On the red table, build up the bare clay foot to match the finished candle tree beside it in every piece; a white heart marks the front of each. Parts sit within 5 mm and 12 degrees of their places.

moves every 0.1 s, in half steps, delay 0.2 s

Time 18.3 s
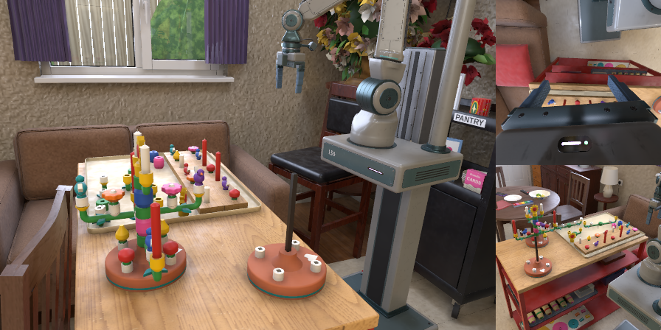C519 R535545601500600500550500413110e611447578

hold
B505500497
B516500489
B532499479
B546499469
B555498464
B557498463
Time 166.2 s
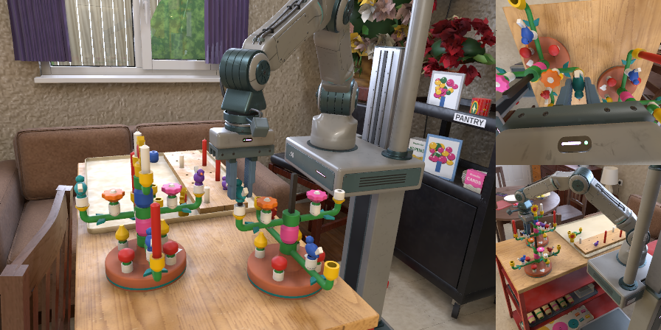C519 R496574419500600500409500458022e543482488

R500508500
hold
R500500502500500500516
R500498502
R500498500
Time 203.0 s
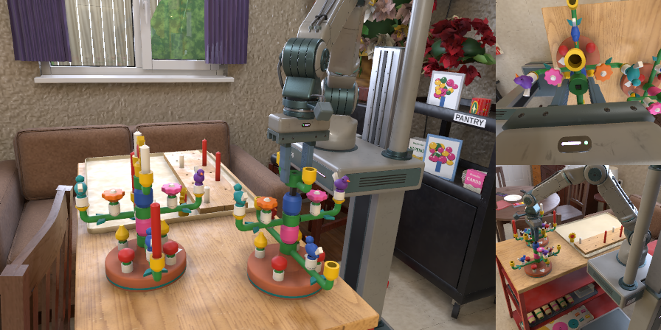C519 R523569430500600499409499459034e559467500

R500510500
R500502500500500500515
hold
R500500500
hold
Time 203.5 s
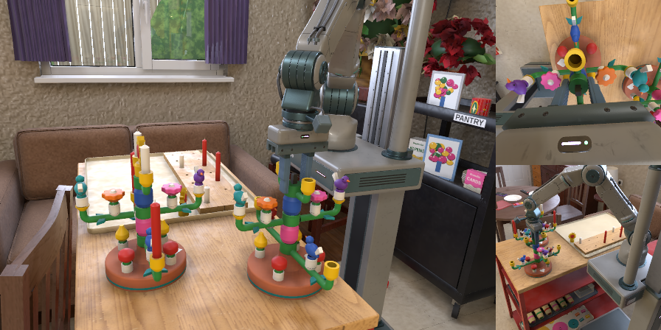C519 R523573430500600499409499459034e558468498

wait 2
R500484500
R498466504
R489440513500502500500
R476424526500506500500
R454430546500510500500
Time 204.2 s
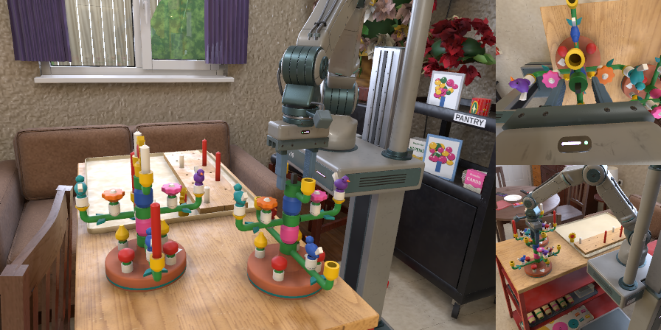C519 R523570430500600499409499459049e559467499

R434450567502514500500
R421478579502514498500
R416500585500516498491
R414518587500516500500
R416528585502516500500
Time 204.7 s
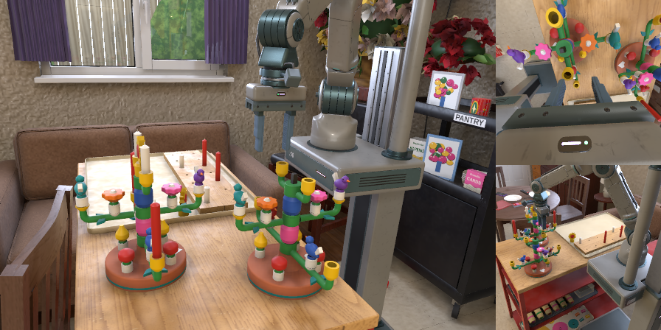C519 R510555443500600500405500468049e556460510

R419538581502514500500
R419546579500514500500
R419550579500514500500
R421554578500514500500
R425560574500514502500
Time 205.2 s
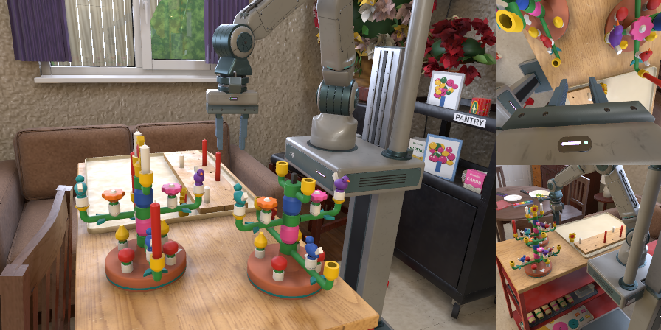C519 R488563466500600500402500481040e547460515

R428564572500514502500
R430570570502512500500
R432576566502512500500
R443582557500510500500
R454580546500510502500
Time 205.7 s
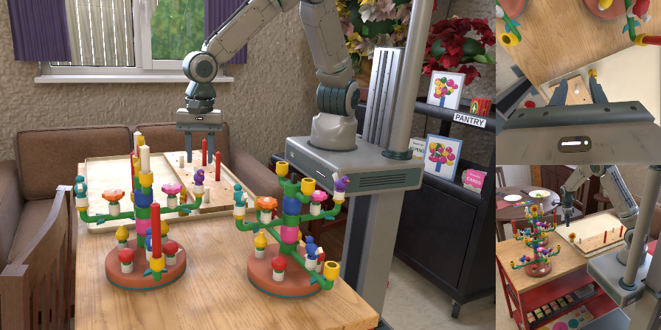C519 R468580486500600500400500494040e532466513

R471562530500506502500
R487542513
R496520504
hold
hold
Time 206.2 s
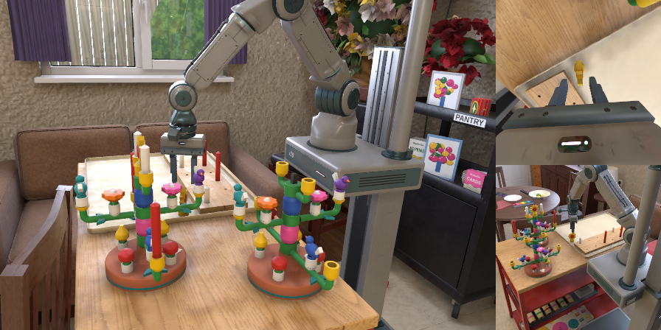C519 R458598497500600501400500501040e519476511

hold
R500510500
R498524500
R498538500
R498544500
R498544502
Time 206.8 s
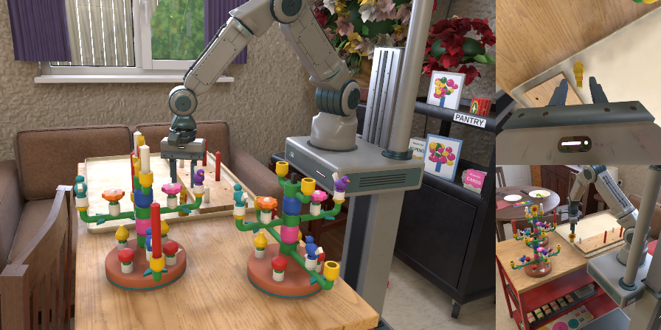C519 R457601497500600501400500501040e517478510

R498542502
R500532500
R500520498
R500508500
hold
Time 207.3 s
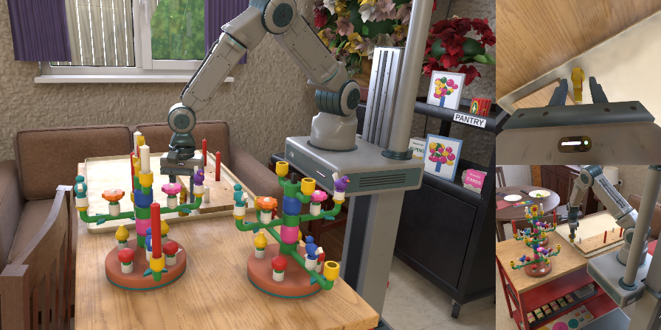C519 R457612497500600501400500501040e512484508

hold
R500500500500500500460
hold
hold
hold
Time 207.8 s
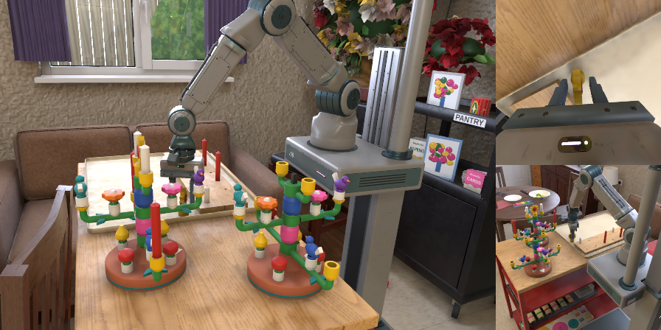C519 R457613497500600501400500500040e512485508

hold
hold
R502482500
R504462498
R513432489500498500500
R526410476500494500500
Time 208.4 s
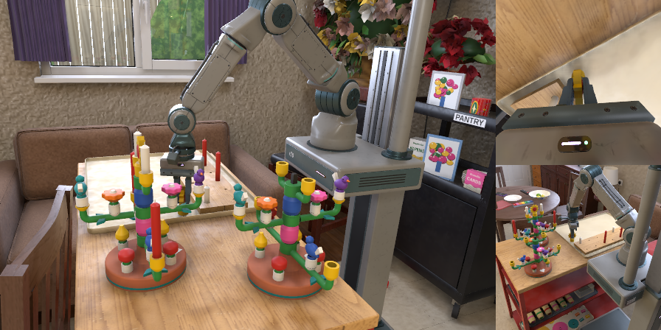C519 R457611496500600501400500501015e512484508

R544400460500490500500
R555402448500488498500
R561406443500488498500
R563410439500488500500
R566414435500486500500
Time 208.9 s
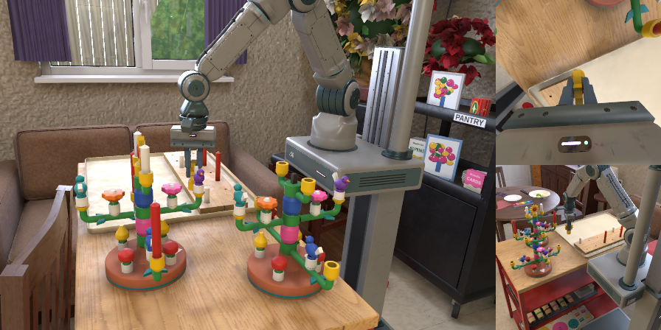C519 R467587487500600500400500493015e527471511

R568416434500486500500
R568420432500486498500
R572424430500486498500
R574428428500486500500
R575430426500486500500
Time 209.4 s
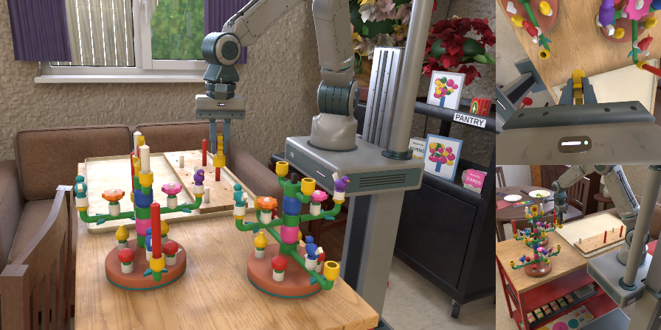C519 R485565469500600500402500481015e545461514

R577434424500486500500
R579440422500486500500
R581450421500484500500
R581464421500484498500
R570494430500486498500
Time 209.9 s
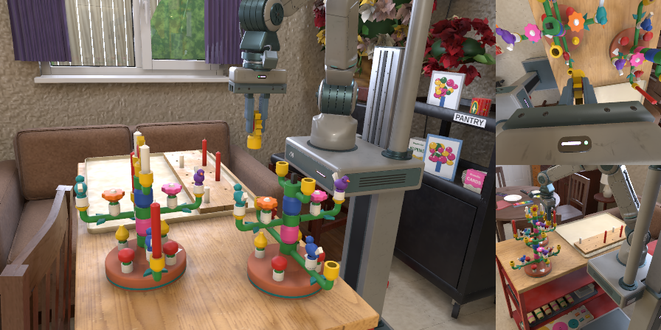C519 R505547449499600500405499468015e555457516

R555520446500488500500
R533534469
R513534487498498500500
R502522496
R500508500
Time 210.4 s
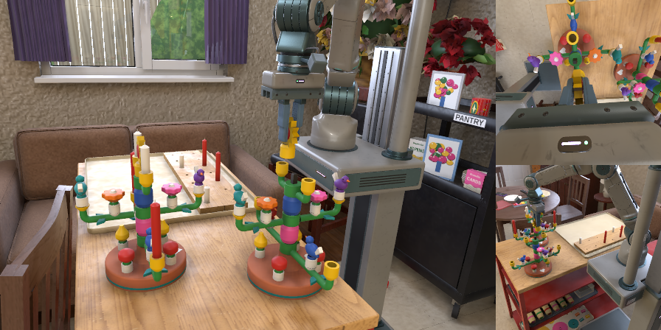C519 R520549434500600501409500459015e559460509

hold
hold
R507504493
R513508485
R518512481
